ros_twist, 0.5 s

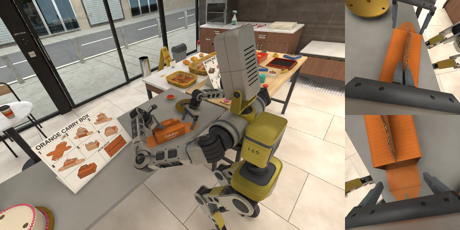R 405 -40 38, 14 38 -91, 94 -35 0, 108. L 467 123 83, -22 -61 -76, -94 35 0, 3. Base. Camera -196 607 781, 60 -53 -60, -71 -70 -10

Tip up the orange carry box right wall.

right_twist: {linear: {x: -0.001, y: -0.001, z: -0.040}, angular: {x: -0.24, y: 0.08, z: 0.00}}
right_gripper: {position: 0.110}
left_twist: {linear: {x: 0.000, y: 0.000, z: 0.000}, angular: {x: 0.00, y: 0.00, z: 0.00}}
left_gripper: {position: 0.004}
cmd_vel: {linear: {x: 0.000, y: 0.000}, angular: {z: 0.000}}
